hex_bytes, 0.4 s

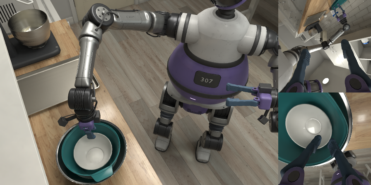R -183 834 456, 0 100 -1, -5 1 100, 20. L 314 675 514, -95 18 25, -29 -32 -90, 85. Camera 970, 0 79 61, 100 0 0

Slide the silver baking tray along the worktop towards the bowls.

9AEB1C60B86B881741C6294E954A87857927A69478
